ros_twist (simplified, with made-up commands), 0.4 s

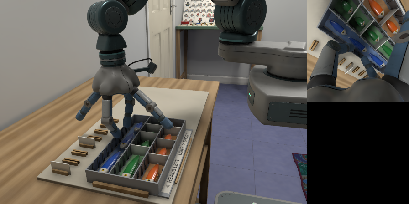R 485 278 63, -5 3 -100, 7 100 3, 34, tips 0 -26 158, 124 0 138, 0 27 158, -124 0 138. Base. Camera 235 796 370, 28 -88 -39, -96 -29 -4

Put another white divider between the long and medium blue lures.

twist: {linear: {x: 0.033, y: 0.008, z: 0.015}, angular: {x: 0.00, y: 0.00, z: 0.00}}
gripper: {position: 0.024}
thumb: {thumb_x: 0.000, thumb_y: 0.005, thumb_z: -0.003}
index: {index_x: -0.003, index_y: 0.000, index_z: 0.003}
middle: {middle_x: 0.000, middle_y: -0.008, middle_z: -0.002}
ring: {ring_x: 0.003, ring_y: 0.000, ring_z: 0.003}
cmd_vel: {linear: {x: 0.000, y: 0.000}, angular: {z: 0.000}}
